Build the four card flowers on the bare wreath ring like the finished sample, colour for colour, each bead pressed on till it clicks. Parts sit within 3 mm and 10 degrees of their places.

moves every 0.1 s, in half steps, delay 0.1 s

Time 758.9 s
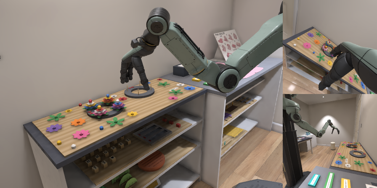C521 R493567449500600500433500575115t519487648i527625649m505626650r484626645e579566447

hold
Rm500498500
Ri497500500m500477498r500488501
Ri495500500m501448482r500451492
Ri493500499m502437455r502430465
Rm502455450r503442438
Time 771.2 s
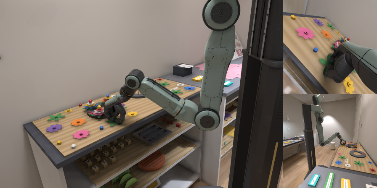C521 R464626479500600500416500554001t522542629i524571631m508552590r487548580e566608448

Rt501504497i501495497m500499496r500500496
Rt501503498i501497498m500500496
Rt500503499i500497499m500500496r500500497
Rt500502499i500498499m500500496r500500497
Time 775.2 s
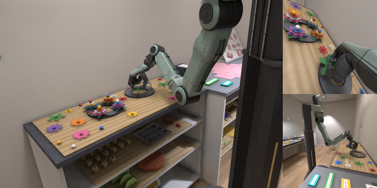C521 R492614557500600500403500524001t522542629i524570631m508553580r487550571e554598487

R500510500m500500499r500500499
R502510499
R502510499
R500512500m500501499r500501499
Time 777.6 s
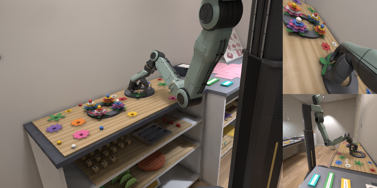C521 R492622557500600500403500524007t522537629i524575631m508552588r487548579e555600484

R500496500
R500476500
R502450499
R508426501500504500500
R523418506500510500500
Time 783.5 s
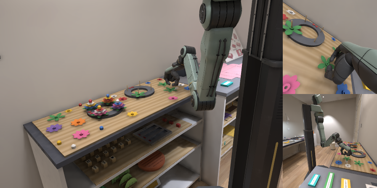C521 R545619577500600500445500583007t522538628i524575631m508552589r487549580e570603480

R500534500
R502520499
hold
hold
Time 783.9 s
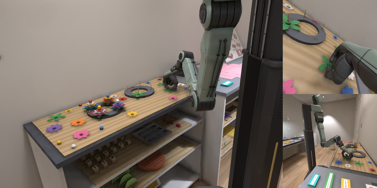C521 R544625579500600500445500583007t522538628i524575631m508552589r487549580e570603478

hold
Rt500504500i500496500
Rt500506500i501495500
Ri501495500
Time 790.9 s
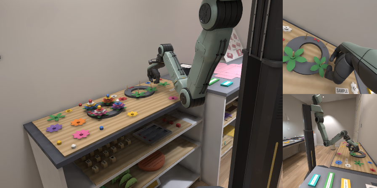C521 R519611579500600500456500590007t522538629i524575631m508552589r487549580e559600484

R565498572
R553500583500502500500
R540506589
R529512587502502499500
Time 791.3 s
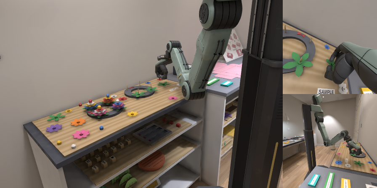C521 R532611596500600499457501590007t522538629i524575631m508552589r487549580e563596495

R518520568
R508526543503502500500
R504518519
R501506504
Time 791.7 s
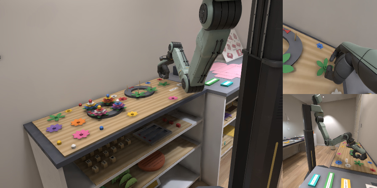C521 R536616609500600499458501591007t522538629i524575631m508552589r487549580e564590505

hold
hold
hold
R499516498
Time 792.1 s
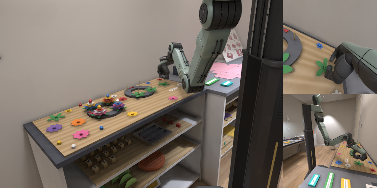C521 R536616609500600500458500591007t522538629i524575631m508552589r487549580e564590504

R499532498
R499540498
R500540500
R500530500
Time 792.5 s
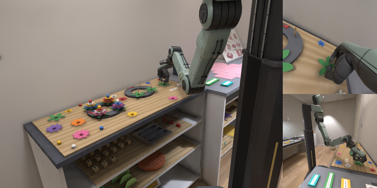C521 R536623609500600500458500591007t522538629i524575631m508552589r487549580e564591503

R500516500
hold
hold
Rt500501500i500498500
Rt500504500i500494500
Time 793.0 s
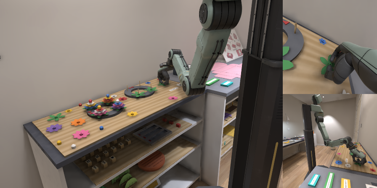C521 R536626609500600500458500591007t522538629i524575631m508552589r487549580e564592502

Rt500504500
Rt500504500
Ri500498500
Rt500499499i500497498
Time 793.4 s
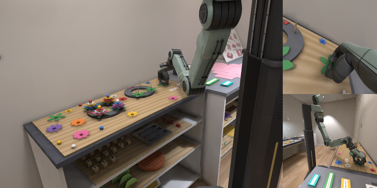C521 R536626609500600500458500591001t522541629i524571631m508552589r487549580e564592502

Rt501501498i501495497m500500497r500500497
Rm500499496r500500496
Rt501504498i501495498m500500496
Rt500505498m500500496r500500497
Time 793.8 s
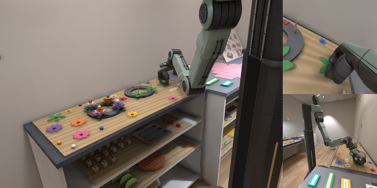C521 R536626609500600500458500591001t522540628i524569630m508552586r487549576e564592502

Rt500506498i501495498m500500496r500500497
Rm500500496r500500497
Rm500500496r500501497
R500498500m500500496r500501497
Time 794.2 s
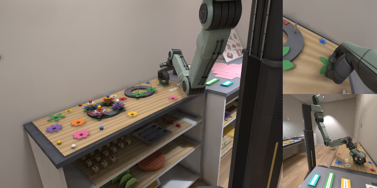C521 R536626609500600500458500591001t522540629i525569631m508552581r487549573e564592502

R500486500
R496468498500502500500m500501497r500501497
R478444493500506500500
R458430488499508498500
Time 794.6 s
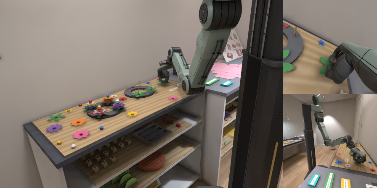C521 R535621609500600500460500592001t522540629i525569631m508553577r487550569e564592502

R433440481499508498500m500501499r500501498
R413460473500510500500
R403476470500510500500
R401486469500510500500
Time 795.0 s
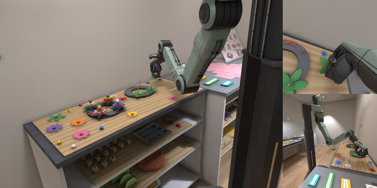C521 R522610605500600500465500594002t522540629i525569631m508554576r487551567e557590503

R402496471498510501500
R407500472498510501500
R428504477500506500500
R450506484500504500500
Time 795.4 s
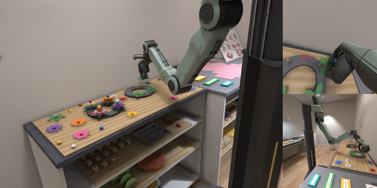C521 R501609599500600500473500596002t522540629i525569631m508554576r487551567e546589501

R475504493
hold
hold
R502500499
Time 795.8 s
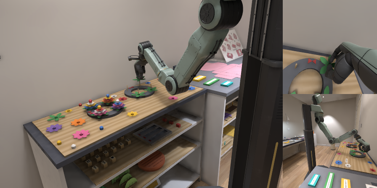C521 R494610596500600500475500597002t522540629i525569631m508554576r487551567e543588500

R499504498
R499508498
R500510500
R502510499
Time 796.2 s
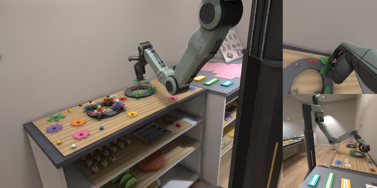C521 R494611596500600500475500597002t522540629i525569631m508554576r487551567e543589500

R502510499
R500510500
R500510500
R500510500
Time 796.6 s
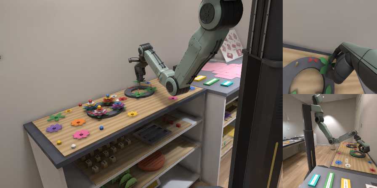C521 R494613596500600500475500597002t522540629i525569631m508554576r487551567e544589499

R500510500
R500510500
R499510498
R499510498
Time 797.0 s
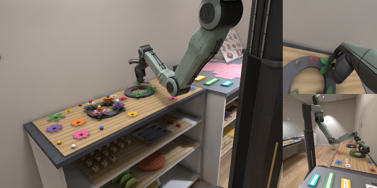C521 R494615596500600500475500597002t522541629i525569631m508554576r487551567e544590498

R500512500
R500512500
R500510500
R500510500
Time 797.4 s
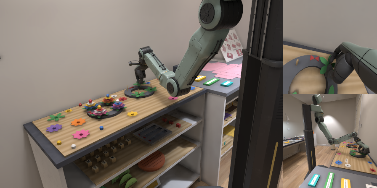C521 R494618596500600500475500597002t522541629i525569631m508554576r487551567e544590498

R502510499t502506497
R500510497
R499510498
R499512498
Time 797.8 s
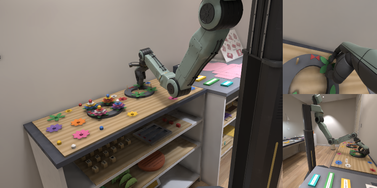C521 R494620596500600500475500597002t523541629i525569631m508554576r487551567e545591497

R500512500
R500510500t501504498i501496498
Rt500501499i500498499
Rt500499500i500501500
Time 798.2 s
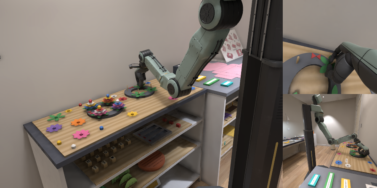C521 R494622596500600500475500597002t523541628i525569631m508554576r487551567e545591496

hold
Rt500499500i500502500
Rt500496500i499505500m500499505r500498505
Rt500497500m500499507r500498506
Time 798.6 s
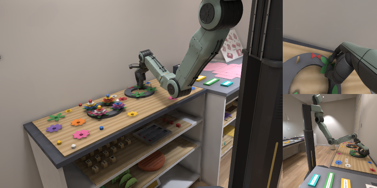C521 R494622596500600500475500597003t523540628i525570631m508554576r487551567e545591496

Rm500500507r500499506
Rm500500507r500499507
Rm500500506r500499506
Rt500501500m499499505r500499505
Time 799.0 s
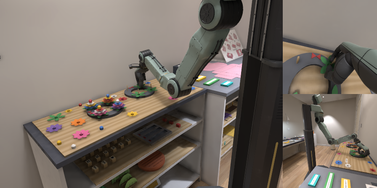C521 R494622596500600500475500597008t523537628i524575631m508553585r487549576e545591496

Rm499500502
Rm500500502r500500501
R500496500m500500501
R500474500
R495450496
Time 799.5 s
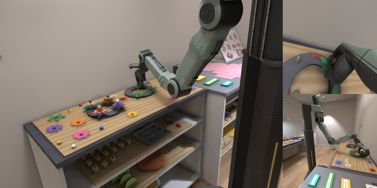C521 R494622596500600500475500597007t523538628i524575631m508552589r487548580e545591496

R475442478500496500500
R450452457500492500500
R432470440500488500500
R420488431499484498500
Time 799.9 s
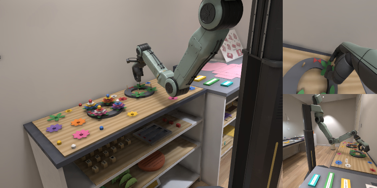C521 R490612593499600500473500596007t523538628i524575631m508552589r487548580e542590497

R415498427499484498500
R415498427500484500500
R418500428498482501500
R416500429498480501500
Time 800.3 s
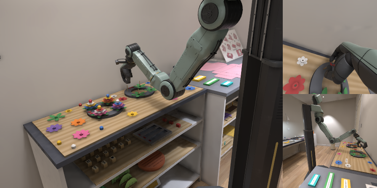C521 R473609578500600500462500593007t523538628i524575631m508552589r487548580e535591491

R415500427500480500500
R415500427500482500500
R416500429498482501500
R416500429498480501500
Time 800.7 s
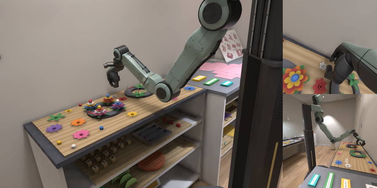C521 R452609560501600501448500585007t523538628i524575631m508552589r487548580e529590485

R418500428498480501500
R417500426500480503500
R415498427501480502500
R416498429500480500500
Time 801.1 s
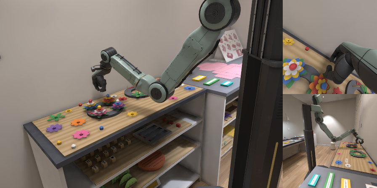C521 R433610544500600500436500576007t523538628i524575631m508552589r487548580e521588480

R416498429498480501500
R416500429498480501500
R418500428500482503500
R418500428500482503500
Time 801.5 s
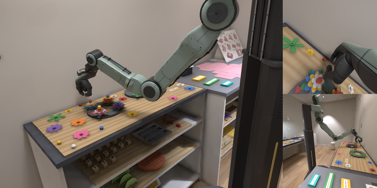C521 R415609528501600500425501566007t523538628i524575631m508552589r487548580e512583476

R418500428500482500500
R415500427501482502500
R416506429500484503500
R421514433500486503500
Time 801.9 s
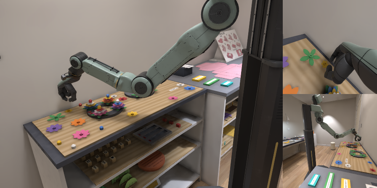C521 R396610512501600500416501555007t523538628i524575631m508552589r487548580e501576471

R440526449500488503500
R463534468500490503500
R484524487
hold
